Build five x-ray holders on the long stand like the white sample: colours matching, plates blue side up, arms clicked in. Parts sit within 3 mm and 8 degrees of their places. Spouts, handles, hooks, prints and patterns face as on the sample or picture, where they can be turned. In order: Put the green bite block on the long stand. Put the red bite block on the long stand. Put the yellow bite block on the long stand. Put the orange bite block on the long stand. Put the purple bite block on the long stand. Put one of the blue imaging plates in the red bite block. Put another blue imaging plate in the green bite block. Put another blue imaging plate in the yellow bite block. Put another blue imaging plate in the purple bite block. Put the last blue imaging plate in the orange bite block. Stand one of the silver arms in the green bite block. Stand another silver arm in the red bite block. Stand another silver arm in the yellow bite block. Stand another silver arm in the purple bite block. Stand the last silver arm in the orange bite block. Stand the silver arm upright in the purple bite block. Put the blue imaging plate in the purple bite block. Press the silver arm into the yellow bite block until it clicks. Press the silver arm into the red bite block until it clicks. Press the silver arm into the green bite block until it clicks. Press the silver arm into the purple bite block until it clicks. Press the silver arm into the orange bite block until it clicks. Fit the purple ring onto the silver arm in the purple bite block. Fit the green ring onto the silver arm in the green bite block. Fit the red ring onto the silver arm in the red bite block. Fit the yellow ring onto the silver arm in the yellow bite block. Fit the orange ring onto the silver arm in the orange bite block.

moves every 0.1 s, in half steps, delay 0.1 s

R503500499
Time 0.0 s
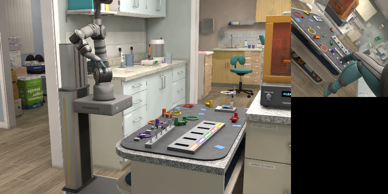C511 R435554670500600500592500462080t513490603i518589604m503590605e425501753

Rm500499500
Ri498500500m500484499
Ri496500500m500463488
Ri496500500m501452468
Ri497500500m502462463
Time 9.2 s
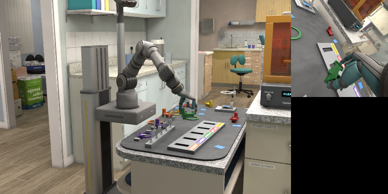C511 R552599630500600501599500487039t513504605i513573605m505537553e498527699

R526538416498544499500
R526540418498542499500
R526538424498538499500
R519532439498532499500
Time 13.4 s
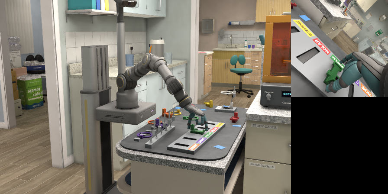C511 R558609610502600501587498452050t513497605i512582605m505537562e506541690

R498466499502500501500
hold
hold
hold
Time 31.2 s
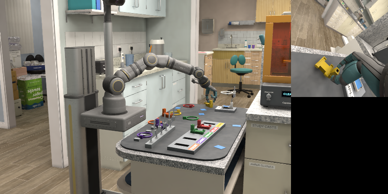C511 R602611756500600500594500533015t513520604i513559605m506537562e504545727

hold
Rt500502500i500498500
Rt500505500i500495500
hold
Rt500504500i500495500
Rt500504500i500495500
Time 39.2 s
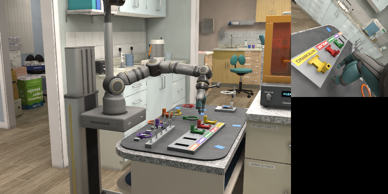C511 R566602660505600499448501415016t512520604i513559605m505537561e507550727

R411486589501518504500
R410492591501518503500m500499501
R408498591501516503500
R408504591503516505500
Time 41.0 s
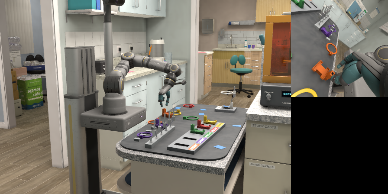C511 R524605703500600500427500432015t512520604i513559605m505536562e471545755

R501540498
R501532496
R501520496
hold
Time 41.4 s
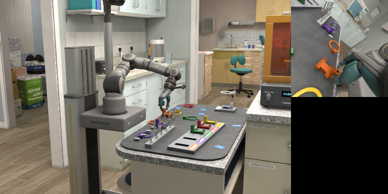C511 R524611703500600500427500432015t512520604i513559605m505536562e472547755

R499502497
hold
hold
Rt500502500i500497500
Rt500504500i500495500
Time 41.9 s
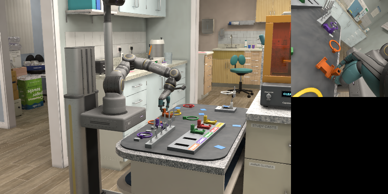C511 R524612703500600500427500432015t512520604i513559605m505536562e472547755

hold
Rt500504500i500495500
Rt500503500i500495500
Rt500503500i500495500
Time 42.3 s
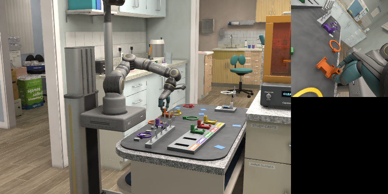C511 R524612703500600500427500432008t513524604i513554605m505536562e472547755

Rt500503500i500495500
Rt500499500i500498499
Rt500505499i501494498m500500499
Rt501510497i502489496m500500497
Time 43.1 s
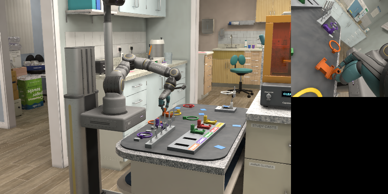C511 R524609703500600500427500432004t512526604i513549605m505536559e472546755

R503456432500496500500m500500497
R505454405500494500500
R505450390500492500500e539480470
R506446382500492500500i502487495m500500498
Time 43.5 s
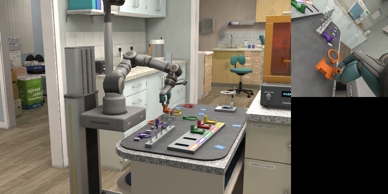C511 R525601688500600501429501429004t512526604i513550605m505537556e477542751

R507444378500490500500
R507444378498490499500
R507446378498492499500t502513496m500501498
R504446380498492499500
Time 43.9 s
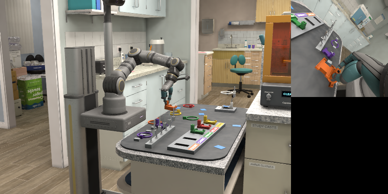C511 R526591666500600501433501425004t512526604i513549605m505537554e486537742

R506446380500492500500
R506446380500490500500
R507448378498492499500
R506460376498492499500
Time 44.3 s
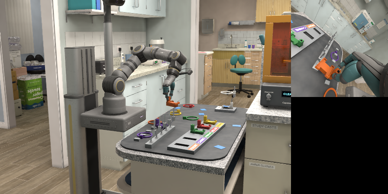C511 R527581645500600501437501422005t513526604i513549605m505538553e494532728

R506474374498492499500
R507490370500490500500
R507504370500490500500
R506524374498490499500
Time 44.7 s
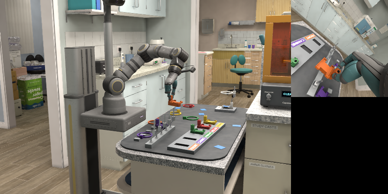C511 R529578622499600501442501419005t513526604i513549605m505538553e501532711

R506546380499490497500
R507560385499492497500
R508568387499492497500
R508572389498492499500
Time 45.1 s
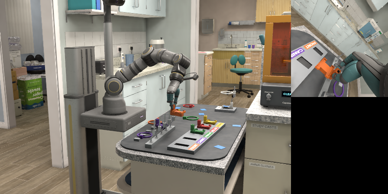C511 R530587600500600501446500416005t513526604i513549605m505538553e507537694

R508572389501492498500
R507570391501492498500
R507566399501492498500
R504556420
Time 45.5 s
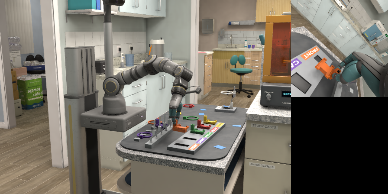C511 R531599580500600501450501413005t513526604i513549605m505538553e508548675

R503542442499496497500
R504524468
hold
hold
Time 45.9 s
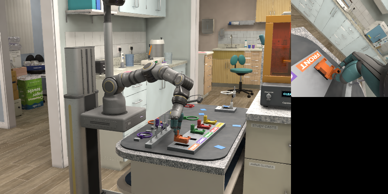C511 R531605573500600501452501413005t513526604i513549605m505538553e506554667

hold
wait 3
R499500502
hold
hold
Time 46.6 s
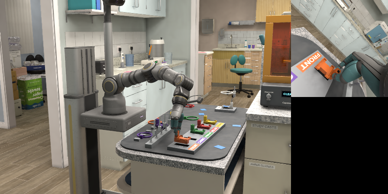C511 R531605573501600501452501412005t513526604i513549605m505538553e506553667

hold
R500502500499500497500
R500504500496500492500
R500510500496500492500
R500516500495500494500
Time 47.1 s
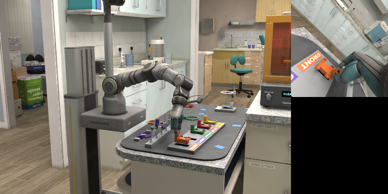C511 R531605573503600499452501412005t513526604i513549605m505538553e507552669

R500520500
R500520500
R498514499
R500508500
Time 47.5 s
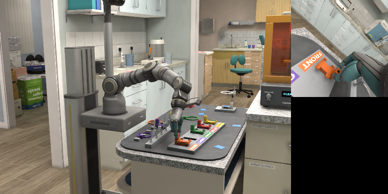C511 R531609573505600498452500412005t512526604i513549605m505538553e507553669

hold
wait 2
Rt501507498i501494498
Rt501500500i500499500
Rt500499500i500501500
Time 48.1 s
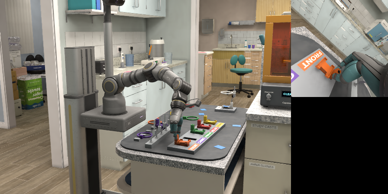C511 R531609573505600498452500413005t512526604i513550605m505538553e508553669

Rt500498500i500501500
Rt500498500i500502500
Rt501497500i500502500
Rt501494500i500508500m500500502
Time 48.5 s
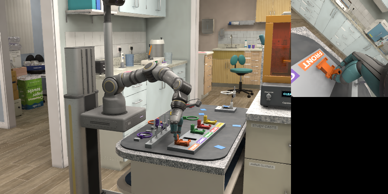C511 R532609573505600498452500412009t512524604i513552606m505538553e508553669

Rt501496500i500507500m500499506
Rm500500505
Ri500502500m500500505
R500488500m500500504
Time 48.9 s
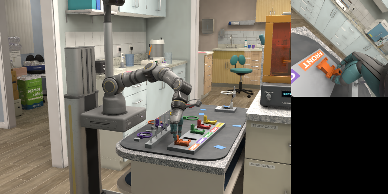C511 R532610573505600498452500412016t513519604i513559606m506537558e508553669

R499468504m500499504
R493450521500502500500m500500502e503474524
R486440550502504501500m500500501e507456557
R481438580502508501500
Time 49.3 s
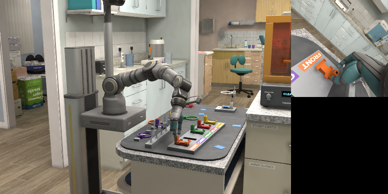C511 R531604575505600498451500413016t513519604i513559606m506537562e508549674

R475434599501508503500
R472434609501510503500m500500501
R471434611501510504500
R471444612503510503500
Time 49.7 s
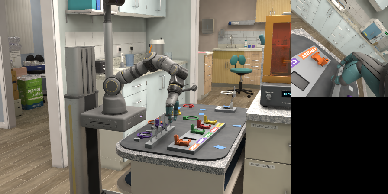C511 R527592593504600498447500415016t513519604i513559606m506537562e507537692

R472462617503510505500
R470490621503512503500
R471520619503512505500
R470544614503510503500e476506597
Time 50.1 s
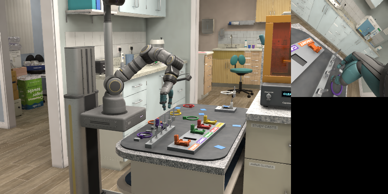C511 R521586614503600498441500419016t513519604i513559606m506537563e501532711

R471558611501510504500e477516593
R472562609501510503500e472518588
R473562605501510503500
R476556589503508503500
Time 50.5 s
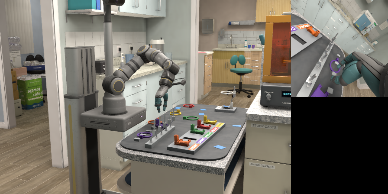C511 R516597634501600499437500423016t513519604i513559606m506537563e496534728

R483542568503506503500
R489526543501504503500
R493512521
hold
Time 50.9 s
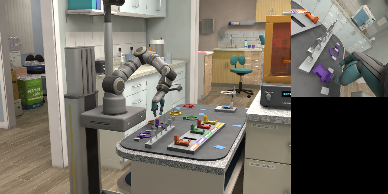C511 R513604646500600499434499425016t513519604i513559606m506537563e493536735

hold
R501500498
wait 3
R501500496
hold
hold
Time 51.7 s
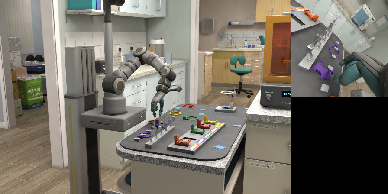C511 R513604646500600500434499425016t513519604i513559606m506537563e493536734

hold
R501518498502502501500
R501536498
R501542498501502498500
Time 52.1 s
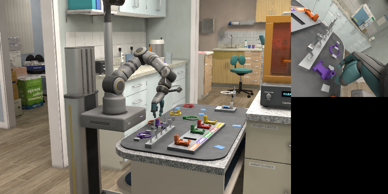C511 R513607646499600500433500425016t513519604i513559606m506537563e494537734

R499534497
R498520499
hold
hold
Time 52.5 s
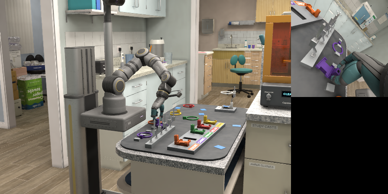C511 R513612646500600500433500426016t513519604i513559606m506537563e495538734

R501500498
hold
Rt500502500i500496499
Rt500505500i500494500
hold
Rt500504500i500496500
Rt500504500i500494500
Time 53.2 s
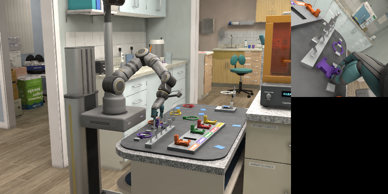C511 R513612646500600500433500426010t513523604i513554606m506537563e495538734

Ri500494500
Rt500503500
Ri501497499
Rt500507498i501492497m500500498
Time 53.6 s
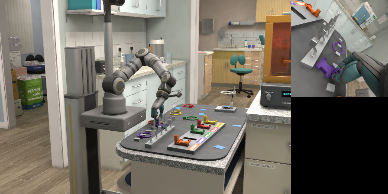C511 R513612646500600500433500426006t513525605i513551606m506537563e495538734

Rt501512496i502487495m500500497
R501498498t501514496i502487495
R501484498t501514495i502486495m500500497
R501466496t501514496m500500497
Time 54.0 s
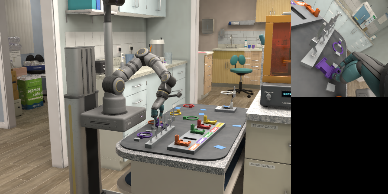C511 R513612646500600500433500426004t513526604i513550605m506537560e495538734

R503442490
R507422483m500500497
R512400476499498502500
R515388471499496502500
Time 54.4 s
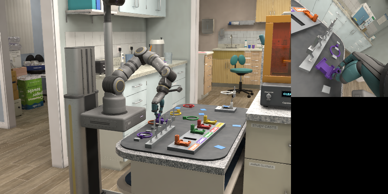C511 R514600645500600500433500426004t513526604i513549605m506537557e493535733

R520390462500494500500m500500498
R526404452500494500500
R537436428500492500500
R548464406500490500500m500501498
